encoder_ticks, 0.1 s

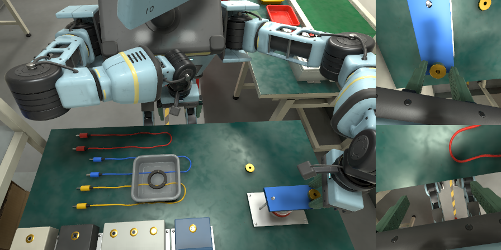R joints 144 6 -93 122 105 -79 115, 305 33 47, 0 1 -100, 0 -100 -1, 110. L joints 147 40 -102 69 104 -97 95, 627 323 131, 0 -1 -100, -92 40 -1, 39. Torso joints 264. Base. Camera 739 -3 644, -55 8 -83, 11 99 2
3690,2114,987,3440,3245,1152,3352,110,3716,2503,890,2836,3236,944,3129,39,264,0,0,2048

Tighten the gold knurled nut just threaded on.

3691,2115,987,3439,3245,1152,3351,110,3721,2500,880,2830,3245,946,3464,39,264,0,0,2048
